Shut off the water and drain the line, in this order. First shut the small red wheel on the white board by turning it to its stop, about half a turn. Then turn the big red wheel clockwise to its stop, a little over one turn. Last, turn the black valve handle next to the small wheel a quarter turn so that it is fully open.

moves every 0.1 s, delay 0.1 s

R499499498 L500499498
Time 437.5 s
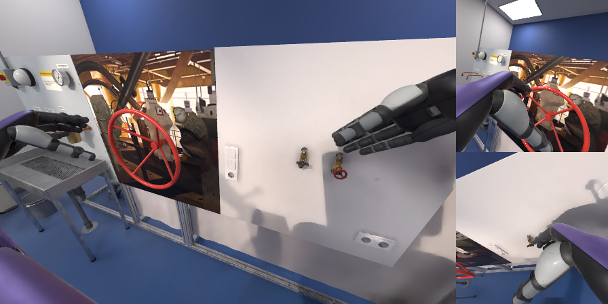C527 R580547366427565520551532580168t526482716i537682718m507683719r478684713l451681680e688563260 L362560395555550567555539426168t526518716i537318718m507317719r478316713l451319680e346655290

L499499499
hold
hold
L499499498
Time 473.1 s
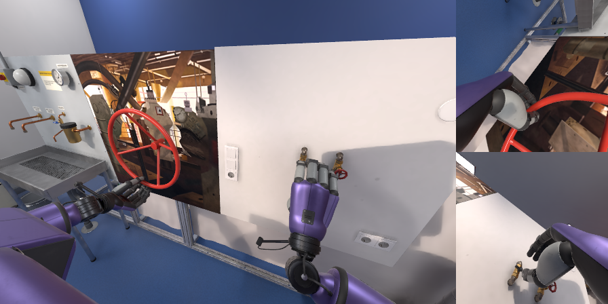C528 R571597392535500594500400500043t526547717i537616719m507616719r478617713l452621691e646646253 L357656459543488589537412470011t525434716i537397720m507395719r478398713l452399691e300602272

L450463515511496525500e499489516
L453458514511496525500e498487516
L458453512511496525500e499489515
L462449510512496524500e499488515
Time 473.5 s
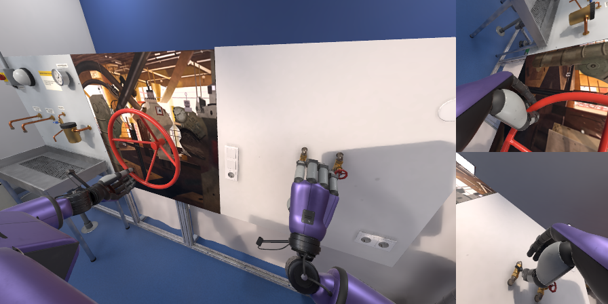C528 R571597392535500594500400500043t526547717i537616719m507616719r478617713l452621691e646646253 L342643465547493588564435460012t525434716i537397720m507396719r478398713l452399691e299597273

L467447508512497524500e499487515
L472443506512497524500e499488514
L478441504512497524500e500493511
L483442501512497522500e502499512
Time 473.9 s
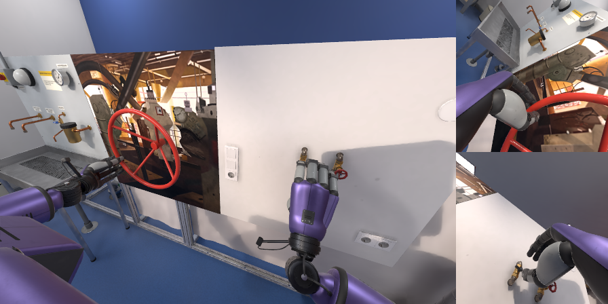C528 R571597392535500594500400500043t526547717i537616719m507616719r478617713l452621691e646646253 L331623469549499587583471453012t525434716i537397720m507396719r478398713l452399691e297590273

L488445499512497520500e502500512
L493449498512498518500t506471489e502499512
L496454496511498516500e502499512
L498457495510499514500
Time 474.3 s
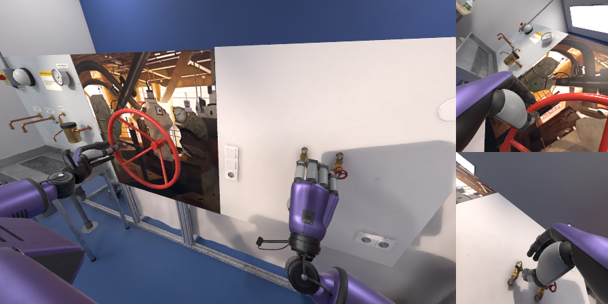C528 R571597392535500594500400500043t526547717i537616719m507616719r478617713l452621691e646646253 L328604470548504588587506452011t525435716i537398720m507396719r478399713l452399691e296589272

L500462494508499512500
L501465494508499510500
L501469494507499509500
L502471494507499508500
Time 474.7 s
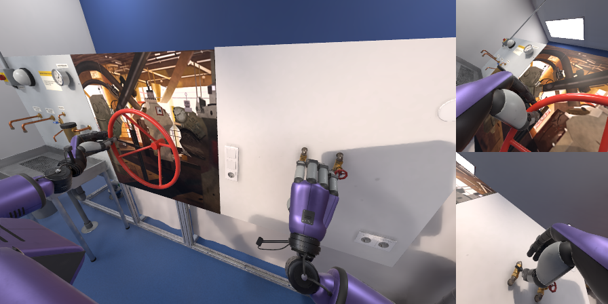C528 R571597392535500594500400500043t526547717i537616719m507616719r478617713l452621691e646646253 L330591469547506588584528453011t525435716i537398720m507397719r478399713l452399691e296589271

L502473493506499508500
L503473493506500508500
L504474493506500507500
L504474492506500507500
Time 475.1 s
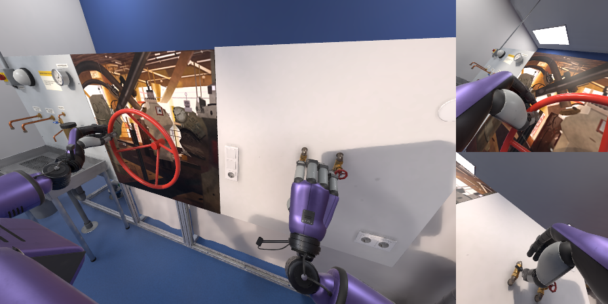C528 R571597392535500594500400500043t526547717i537616719m507616719r478617713l452621691e646646253 L333583468546508588578543455011t525435716i537399720m507397719r478399713l452399691e296589270

L504475492506500507500e499488514
L505474491505500505500e499485517
L503477490504500503500e499486515
L499483491
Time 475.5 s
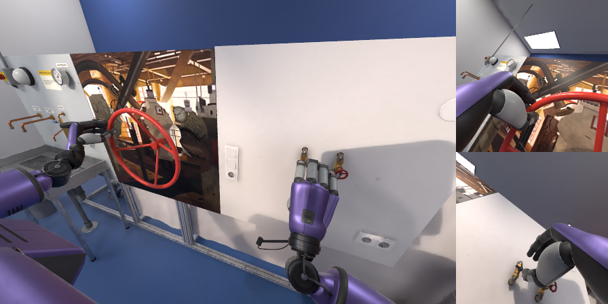C528 R571597392535500594500400500043t526547717i537616719m507616719r478617713l452621691e646646253 L335578468545509589574552457008t523434716i537400719m507399718r479401713l452399691e295587271

hold
Lt507470489i499518493m500507497l500501500
hold
L497487491502499500500
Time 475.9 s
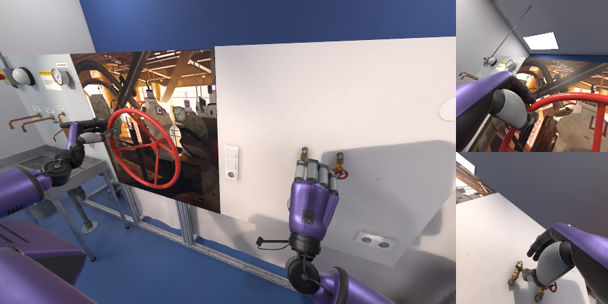C528 R571597392535500594500400500043t526547717i537616719m507616719r478617713l452621691e646646253 L336577468546509588573553457007t522434716i537400719m507400718r479401713l452400691e295586271

hold
R501497495
R501497494
hold
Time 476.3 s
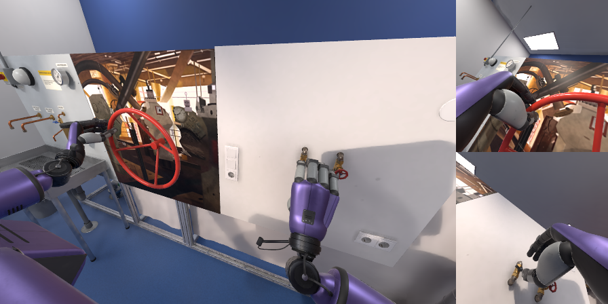C528 R571597391535500594500400500043t526547717i537616719m507616719r478617713l452621691e646646252 L336577468546509589573553457007t522434716i537400719m507400718r479401713l452400691e295586271

hold
hold
L500494496500500500500
hold
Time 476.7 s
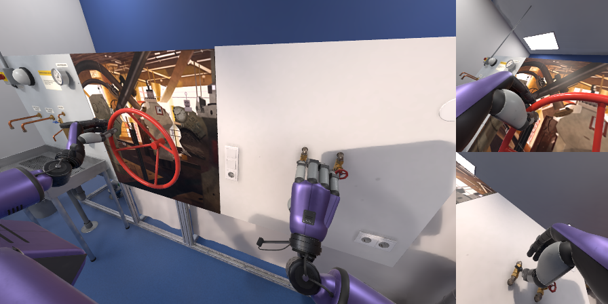C528 R571597391535500594500400500043t526547717i537616719m507616719r478617713l452621691e646646253 L336577468546509588573553457006t523433716i537401719m507401718r479401713l452400691e295585272

hold
hold
L500495497500500500500
hold
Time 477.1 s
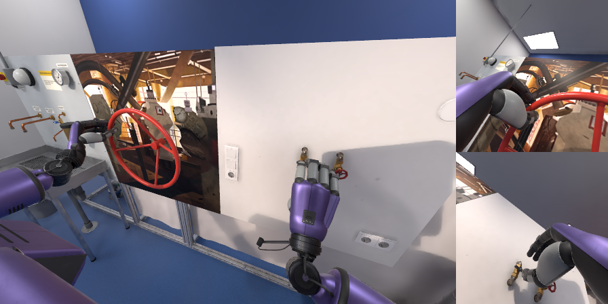C528 R571597391535500594500400500043t526547717i537616719m507616719r478617713l452621691e646646253 L336577469546509588573553456004t523431715i537401719m507401718r479400713l452400691e295585272

Li498518494m501506498r500505498l500501500
Lt504477491i498518494
hold
R500498500t500504500i500495500m500495500r500495500l500496500 L496497495t503487496i500510497m500502499r501503499
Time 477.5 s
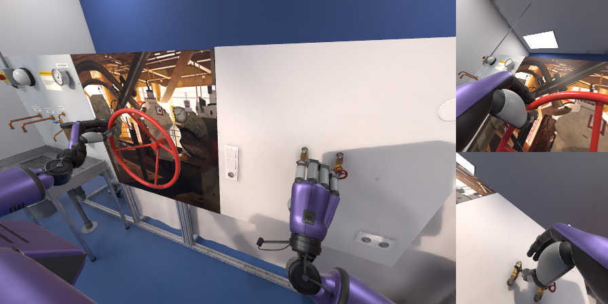C528 R571597391535500594500400500043t526547717i537616719m507616719r478617713l452621691e646646253 L337577469547509588573552456000t524428714i537402719m507404717r478401712l452401691e295585273

R502498504 Lt501499500i500501500m499500500r501500500l500499500
R504498510t500504500l500496500 Lt500501500i500499500m500498500r500498500l500498500
R507499517t500501500m500499500r500499500 Lt500502499i500498499m500497499r500497500l500496500
R509499522t500506499i500496499m500499500 Lt500503499i500497499m500496499r500496500l500495500
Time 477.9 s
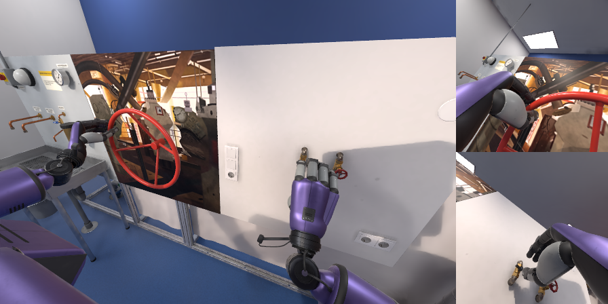C528 R573597396535500594500400500034t527551717i537611719m507611719r478612713l452616691e645645255 L337577469547509588573553456005t524431715i537399719m507401718r478399713l452399691e295585273

R509498524500499500500t499500500i500499500e500489514 Lt501508500i500493499m500492500r500494499l500490500
R508498521t500504499i500497499m500498499e500489514 Lt502521502i500484500m500482501r500486500l499482500
R506499517t500498501i500502501m500501500e499492512 Lt502528502i500477500m500476501r500481500l502483500
R504500512i500502500m500501500 Lt501521502i500484501m500482501l501484500
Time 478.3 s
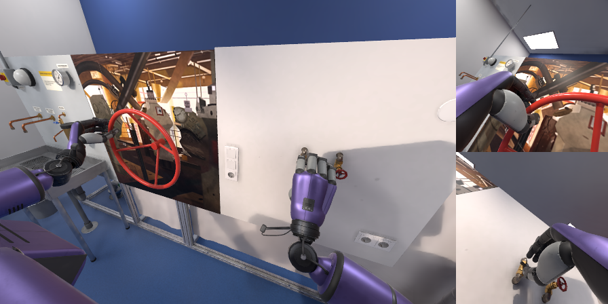C527 R576597406535499594500400499029t526554717i537609719m507610719r478612713l452616691e646643259 L336577469546509588573553456032t525445716i537387719m507387718r478388712l451384691e295585272

R502499507 Lt501510501m500492501r500490500l500489500
R501498502t500505500i500495500m500496500r500495500l500496500 L498496495501500500500
R500498499i500496500 L494493489502499500500
Rt500505500i500496500m500496500r500495500l500496500 L490492483t500501500e499496500
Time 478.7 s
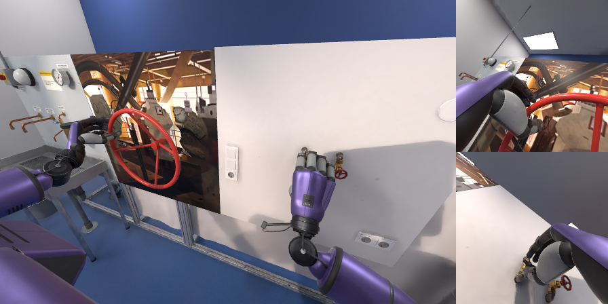C528 R577597409535500594500400500025t526556718i537607719m507608719r478608713l452613691e645641260 L335576467545508589573553458060t526461717i537375719m507374719r478375713l452370691e295586270

Rt500504500i500495500m500496500r500495500l500496500 L489494480e498494496
Rt500504500m500496500r500495500l500496500 L488496478e499499493
Rt500501500i500495500m500496500r500495500l500496500 L486497473e499502486
Rt500499500i500495500m500495500r500495500l500496500 L484498468e500505482
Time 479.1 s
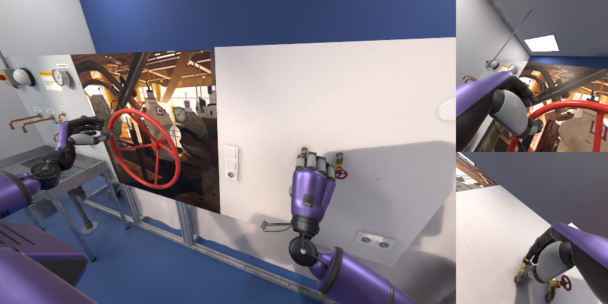C528 R577597409535500594500400500017t527560718i537602719m507603719r478602713l452608691e645641260 L330574457544508589574553458060t526461717i537375719m507374719r478374713l452370691e295588260

Ri500495500m500496500r500495500l500496500 L482497466e501507479
Ri500495500m500495500r500495500l500496500 L483497468e503510482
Ri500494500m500495500r500495500l500496500 L486498472e503509485
Ri500494500m500495500r500495500l500496500 L488498478e503508493
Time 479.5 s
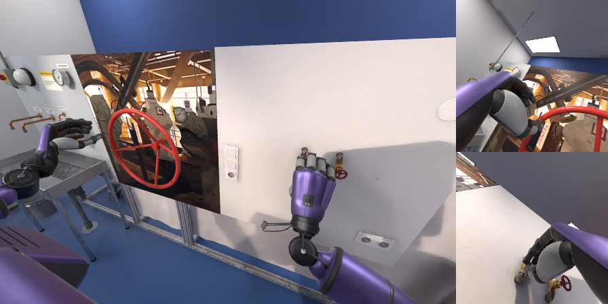C527 R577597409535500594500400500014t527558718i537597720m507598719r478597713l452604691e645641260 L324573446544509589574553458060t526461717i537375719m507375719r478374713l452370691e296591248

R500499499i500498500m500495500r500496500l500496500 L492498484e502506500
Ri500500499m500495500l500496500 L495498491e500503507
Rt501513497i500493497m500499499r500496500l500492500 Le499501513
Rt502525492i499486495m500497497 L499500499e498498516
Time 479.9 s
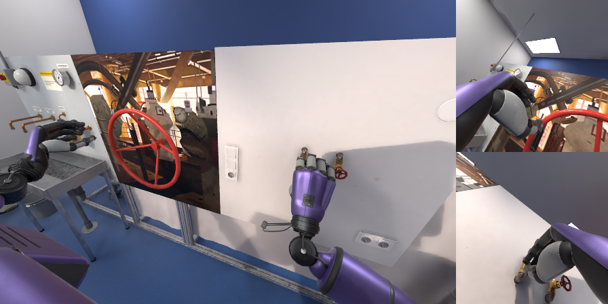C527 R577597409535500594500400500009t527559718i537595719m507593720r478592713l452597691e646641260 L322573440545508589573553458060t526461717i537375719m507375719r478374713l452370691e297595240

Rt503534488i498480493m501494496 Le497495516
Rt502527491i498484494m501494497 L499500498501500500500
Rt502523493i499485494l500499500 L500499498
Rt503526492i499483494m500493497
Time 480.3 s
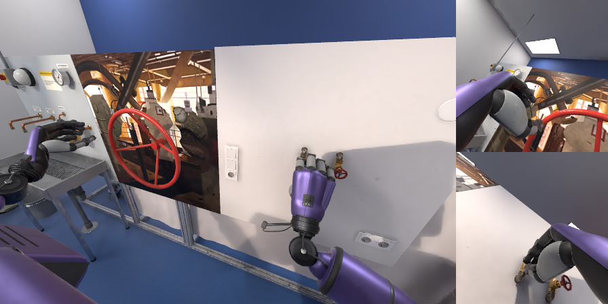C527 R577597409534500594500400500006t526562717i537594720m507594719r478589713l452593691e646641260 L321573440545507589573554459060t526461717i537375719m507375719r478374713l452370691e298596241

hold
Rt502525492i498484494m500494497
R500499500t503530490i498482493m501492497
R500499501t503533488i498480492m501492496 L500498498
